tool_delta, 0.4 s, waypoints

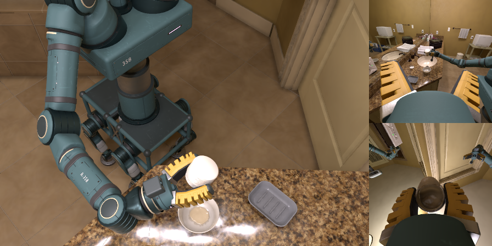R 43 623 301, 88 -38 28, -31 0 95, 49. L 307 421 737, -55 7 -83, -83 11 55, 87. Camera 890, 1 82 57, 100 -2 0

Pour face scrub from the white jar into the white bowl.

R412502539500501500491 L500501498500500500501
